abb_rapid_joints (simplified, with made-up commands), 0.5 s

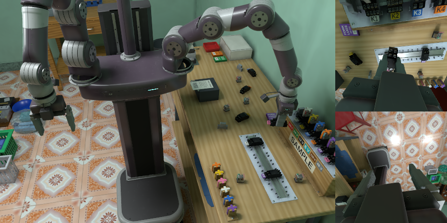R joints 20 -5 30 122 0 32 -20, 305 -277 324, 0 0 -100, 0 -100 0, 94. L joints 63 55 5 92 -2 27 11, 257 584 160, -1 1 -100, 95 -30 -1, 22. Torso joints 848. Base. Camera 1060 5 985, -75 10 -65, 16 99 -3
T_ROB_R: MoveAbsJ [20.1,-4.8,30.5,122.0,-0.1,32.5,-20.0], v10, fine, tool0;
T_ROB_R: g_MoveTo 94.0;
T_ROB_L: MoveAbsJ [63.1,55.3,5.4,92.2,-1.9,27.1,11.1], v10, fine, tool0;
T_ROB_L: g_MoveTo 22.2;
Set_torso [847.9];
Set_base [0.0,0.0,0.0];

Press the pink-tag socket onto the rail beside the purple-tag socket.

T_ROB_R: MoveAbsJ [20.1,-4.8,30.3,122.0,-0.1,32.6,-20.1], v10, fine, tool0;
T_ROB_L: MoveAbsJ [46.2,63.1,3.2,80.4,-0.6,33.3,38.3], v300, fine, tool0;
T_ROB_L: g_MoveTo 0.2;
Set_base [-0.1,0.0,0.0];
